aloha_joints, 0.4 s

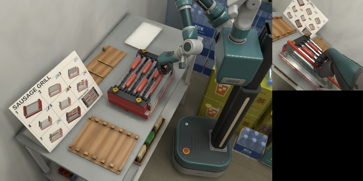R joints 131 9 -108 133 -96 81 -47, 358 60 204, 4 0 -100, 98 -19 3, 2, tips 15 36 124, 21 54 125, 4 53 124, -13 50 121, -28 52 109. Torso joints 624. Base. Camera 382 955 1196, 8 -61 -79, -99 -13 1
[2.288, 0.148, -1.880, 2.323, -1.682, 1.416, -0.812, 0.02, 0.015, 0.036, 0.124, 0.021, 0.054, 0.125, 0.004, 0.053, 0.124, -0.013, 0.050, 0.121, -0.028, 0.052, 0.109, 0.624, 0.000, 0.000, 0.000]

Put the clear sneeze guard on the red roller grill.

[2.245, 0.118, -1.947, 2.358, -1.784, 1.391, -0.715, 0.00, 0.014, 0.052, 0.118, 0.020, 0.044, 0.121, 0.004, 0.050, 0.123, -0.012, 0.047, 0.120, -0.027, 0.052, 0.109, 0.623, 0.000, 0.000, 0.000]
